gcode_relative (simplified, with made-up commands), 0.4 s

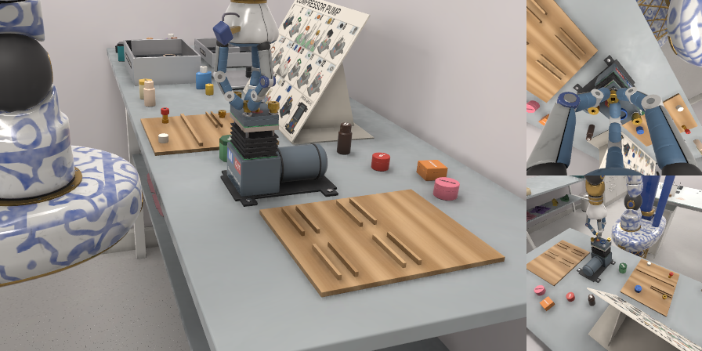R 396 -17 167, 0 -1 -100, -37 93 -1, 11, tips 0 -15 145, 10 6 147, -11 8 144. Base. Camera 167 -825 406, 28 87 -40, 96 -29 3

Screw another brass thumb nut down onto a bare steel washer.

G91 G1 X0.9 Y0.1 Z0.7 A0.7 B-0.3 C-51.3 S0.0
M100 (middle) -0.9 0.2 0.8
